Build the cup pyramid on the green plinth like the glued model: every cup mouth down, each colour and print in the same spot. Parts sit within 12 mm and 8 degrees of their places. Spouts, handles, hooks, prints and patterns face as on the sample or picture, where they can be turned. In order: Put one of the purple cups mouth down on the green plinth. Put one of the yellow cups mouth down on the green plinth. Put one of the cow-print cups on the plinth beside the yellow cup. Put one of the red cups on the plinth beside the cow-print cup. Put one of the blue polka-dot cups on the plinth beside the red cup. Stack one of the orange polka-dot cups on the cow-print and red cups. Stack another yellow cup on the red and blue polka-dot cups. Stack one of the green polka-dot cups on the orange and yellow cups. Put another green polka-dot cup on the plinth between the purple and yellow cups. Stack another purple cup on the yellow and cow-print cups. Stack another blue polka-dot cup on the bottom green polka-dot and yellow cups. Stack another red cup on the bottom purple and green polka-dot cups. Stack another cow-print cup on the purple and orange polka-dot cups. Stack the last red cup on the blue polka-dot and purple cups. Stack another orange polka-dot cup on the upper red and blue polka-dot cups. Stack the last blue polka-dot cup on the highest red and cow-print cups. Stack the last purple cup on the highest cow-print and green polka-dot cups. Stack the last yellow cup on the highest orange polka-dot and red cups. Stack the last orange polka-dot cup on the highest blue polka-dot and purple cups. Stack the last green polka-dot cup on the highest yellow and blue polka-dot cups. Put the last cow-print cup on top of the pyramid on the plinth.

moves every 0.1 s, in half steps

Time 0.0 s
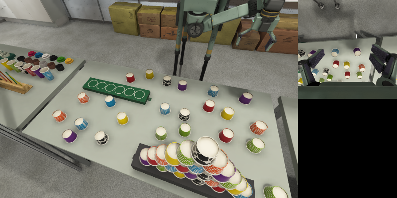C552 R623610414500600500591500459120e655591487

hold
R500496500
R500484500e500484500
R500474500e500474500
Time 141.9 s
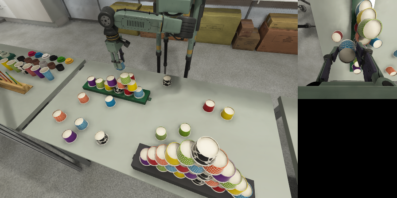C552 R447626418501600501466501406050e538585423

R396508503e402502503
R402514496e407508505
R413522492e416514506
R421532486e427522506
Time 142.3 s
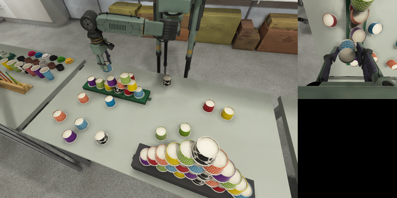C552 R428629418501600501466501406050e517586424

R440546479e445526503
R457554472
R474554467
R486550469
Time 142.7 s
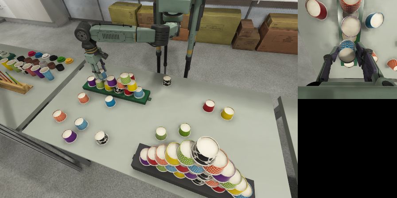C552 R420638413501600500466501406050e508592424

R495534483
R498518494
hold
hold
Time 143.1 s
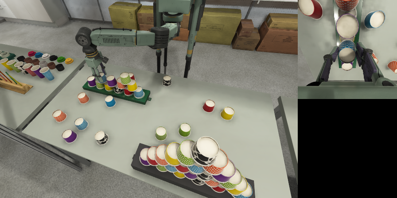C552 R419643411501600500466500406050e507595423

hold
R500510500
R498518501
R497518499
R497510499500500500512
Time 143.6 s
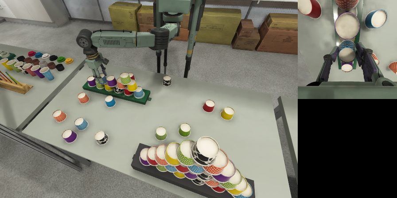C552 R418646411501600500466500406050e507596422

R500506500
hold
R500504500
hold
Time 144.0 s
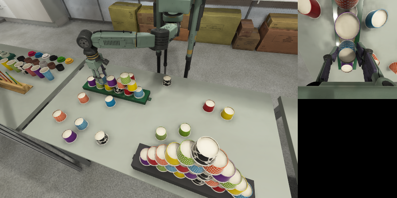C552 R418646411500600500466500406051e507596422

hold
hold
hold
R500494500
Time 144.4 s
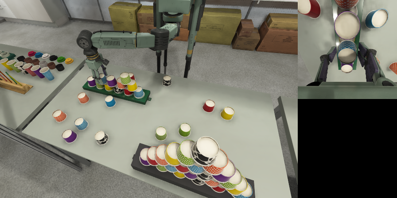C552 R418647411501600500466500406062e507597422

R500476500e500482506
R503456503e502472510
R518448512
R538454524
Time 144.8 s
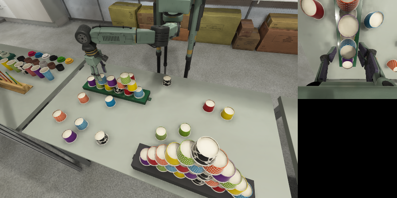C552 R420639412500600500466500406062e508592423

R557466535
R572480545e576478491
R581500547500500500500e587484491
R588516549e593494491
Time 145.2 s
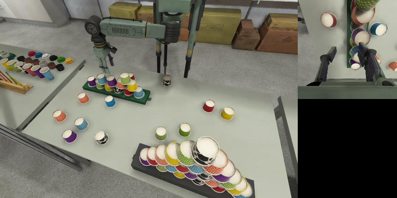C552 R433635421500600499466499406062e523588422

R590538542e591508491
R587554534e585518492
R578566527e579526492
R568570520e569530494
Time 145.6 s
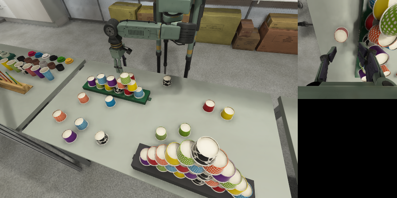C552 R449643428500600499466499406062e540591420

R553564513e552528496
R538552509e538522498
R519532505
R507516501
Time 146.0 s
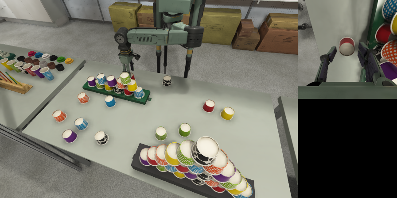C552 R459655430500600499466499406062e549595420

R500504500
hold
R498500501
hold
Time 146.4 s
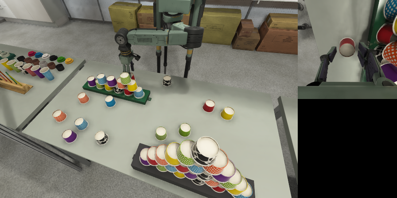C552 R459656430500600500466500406062e549595420

R500502500
R500508500
R500518500
R498528501
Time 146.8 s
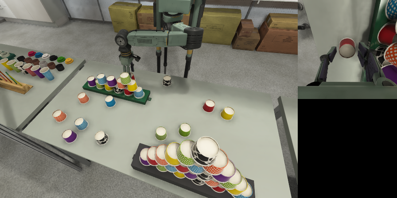C552 R459658430500600500466500406062e548596419

R500530500
R501528502
R500520500
R500514500
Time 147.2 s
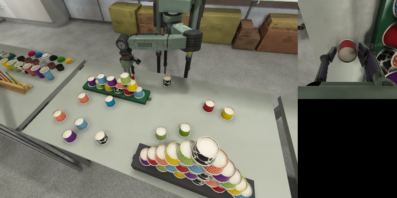C552 R459664430500600500466500406062e548599418

R500508500
hold
hold
R500500500500500500488
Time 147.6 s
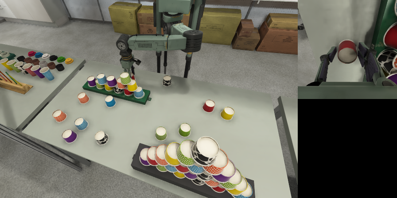C552 R459664430500600500466500406062e548600418

hold
hold
hold
R500498500
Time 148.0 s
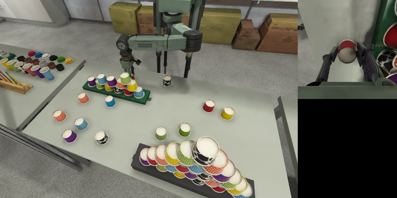C552 R459664430500600500466500406052e548600418

R500492500
R496482500e499486503
R479468502e482478503
R457454506e460476501
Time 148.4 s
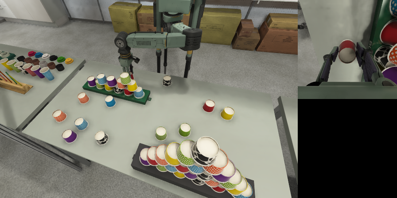C552 R456659431500600500466500406051e547597419

R433444510e434474501
R416436510e415472504
R404434508e405470510
R402440507e403476515
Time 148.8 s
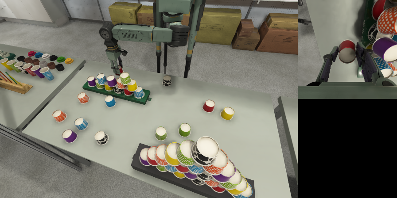C552 R439646432500600500466500406050e530592420

R399444500e400482519
R396452492e399488523
R395462480e399494527
R397478470e402504530
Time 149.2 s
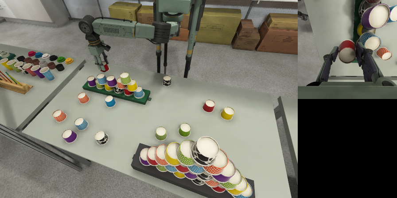C552 R417637430501600500466501406050e509589424

R410498454e416516527
R428514445499500503500e431522521
R451526442e454524514
R469532450
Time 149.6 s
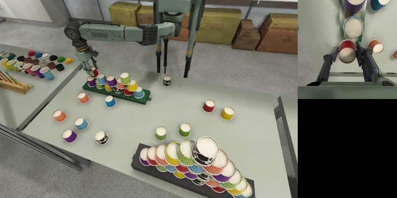C552 R404640420500600501466501406050e493593429

R487528468
R496518484
hold
hold
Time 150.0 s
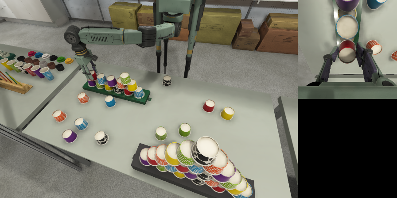C552 R403643417500600500466500406050e491595429

R500502500
hold
R500502500
R498510501
R496518501
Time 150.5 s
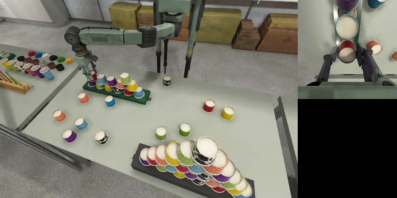C552 R403644417500600500466500406050e491596429

R496518501
R500512500500500500511
hold
R500502500
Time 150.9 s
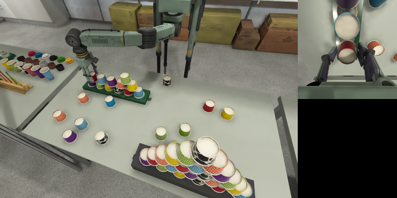C552 R402646417500600500466500406058e491597429

hold
R500496500
R500476500
R502456499500498500500
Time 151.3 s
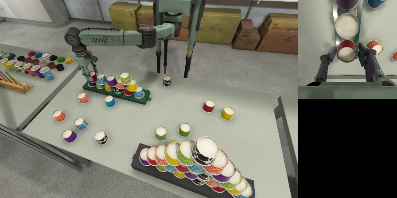C552 R402643417500600500466500406061e491597429

R507450501500490500500e499472509
R516458502500478500500e512472504
R524470501500470500500e525474497
R531478503500464500500
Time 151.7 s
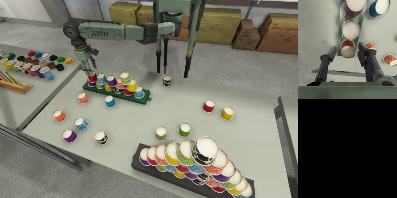C552 R406636417500600500482500402061e493591430

R536484503500462500500
R540490503502460499500
R545496504502460499500
R548498502502458499500e549482489
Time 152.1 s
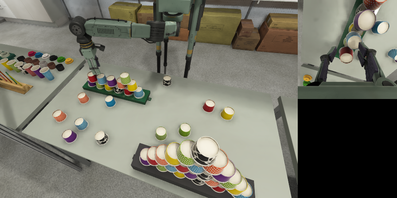C552 R415634418500600500511500401061e502588427

R549500504500460500500e549488487
R551502503500458500500e548506481
R549504504502460499500
R550506501502460499500
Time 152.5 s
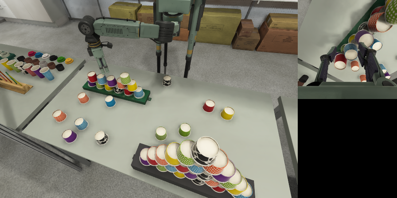C552 R425634419499600500539500408061e513588424

R553506503500460500500
R553506504500460500500e552502490
R552506505502460499500e549514487
R553508503502458499500e548512490
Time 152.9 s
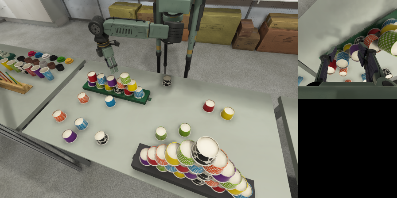C552 R434635420499600500561500421061e524588422

R553508503502458499500e550500495
R553508503502460499500
R553508503502460499500
R553510503502460499500e551506499
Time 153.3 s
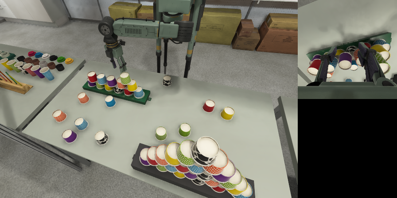C552 R445637420499600500582501442061e535588421

R553512503499460498500e547520494
R552512501499458498500
R551512499502458499500
R554512500502458499500
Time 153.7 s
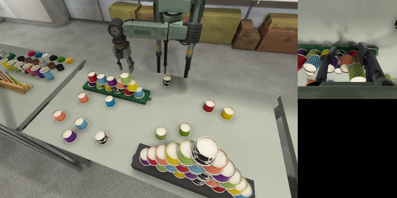C552 R457640421500600500596500472061e546590421

R554512500502460499500
R552512501500460500500
R551512499500460500500e552490518
R551512499500460500500e550508512
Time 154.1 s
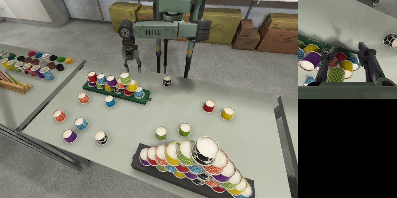C552 R467642421499600500600501498061e557589424

R551512499502460499500e548524507
R551514499502460499500e549524509
R553514498499460498500e548506517
R553512498499460498500e550496523
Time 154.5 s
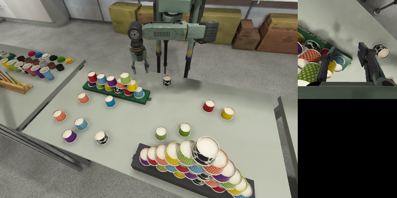C552 R478645420500600500597500526061e568593426

R553512498500458500500e552494527
R551512499502460499500e550496527
R551514499502460499500e546496529
R551514499500460500500
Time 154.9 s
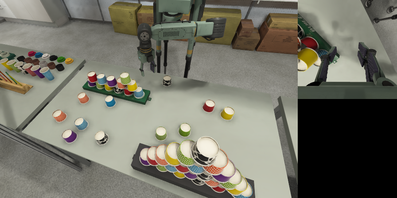C552 R490648420500600500583500556061e578592432

R551512497500460500500
R551512497500460500500
R551512497500460500500
R551512499500458500500
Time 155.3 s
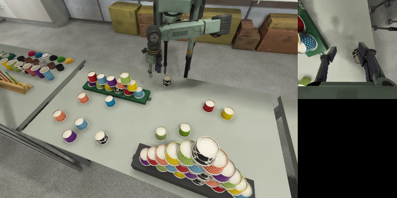C552 R500650420499600500563501578061e588592439

R551512497502458499500
R547512499502460499500e532490537
R544512497499460498500
R542510498499460498500
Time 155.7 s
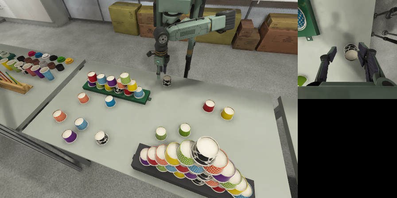C552 R510653419500600500538500593061e595590447

R538510498500460500500
R533510497500462500500
R529510497500466500500
R523510497500474500500
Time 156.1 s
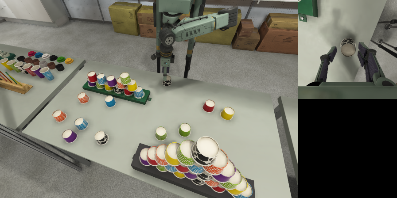C552 R517655419500600500513500599061e600590453

R514508499500484500500
R506506500
R503504501
hold
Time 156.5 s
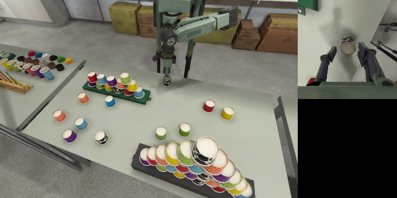C552 R518656419500600500508500600061e601590454

R500500500
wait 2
R494508502
R491518504500502500500
R491528504
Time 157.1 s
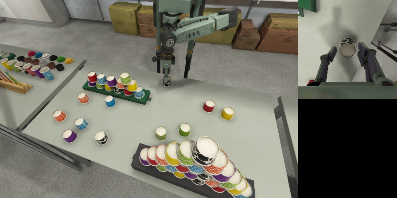C552 R517658419500600500509500600061e601591453

R496532501500502500500e497506493
R498528501
R500520500
R500512500
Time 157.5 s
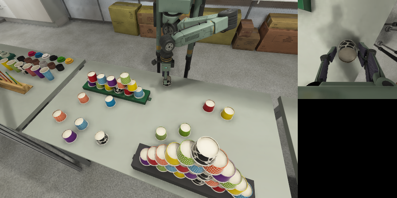C552 R517663419500600500510500600061e600592452

R500508500
R500504500
hold
hold
R500500500500500500488
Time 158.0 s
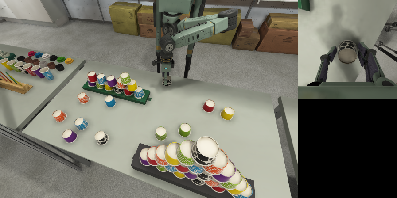C552 R517664419500600500510500600061e600593452

hold
hold
hold
hold
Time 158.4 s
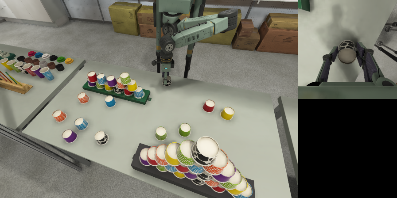C552 R517664419500600500510500600052e600593452

hold
R500496500
R500488500
R498480501500508500500
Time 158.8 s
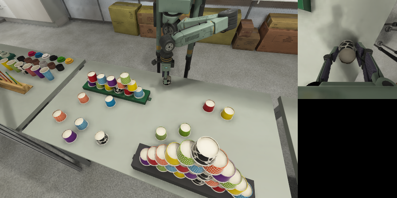C552 R516663419500600500510500599050e600592452

R492478501500520500500
R486480501500532500500
R479482502500536500500
R477484503500538500500
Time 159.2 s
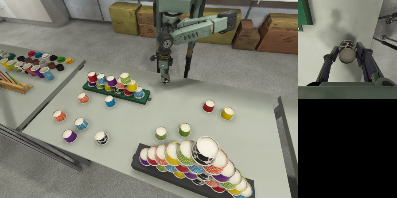C552 R514659420500600500529500596050e599593450

R474484504500540500500
R471486503502542499500e477500475
R467486504500542500500
R465486503500542500500
